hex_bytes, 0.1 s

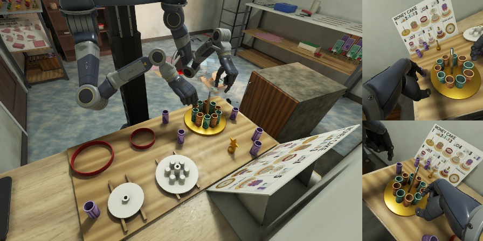R 61 480 632, 20 96 18, 77 -4 -64, 22, tips 15 21 124, 15 73 125, 6 43 74, -10 41 65, -22 40 58. L 219 458 728, -19 96 -18, -60 4 80, 29, tips 15 -17 124, 15 -77 125, 6 -44 74, -9 -40 66, -21 -39 59. Base. Camera 607, 3 69 73, 100 -5 0

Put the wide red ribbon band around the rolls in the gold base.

6E57A77C980D7FB840C2D80080080080280E801800800800800800800800800800800800800800800800B3E800800800800800800800800800800800800800800800800800800
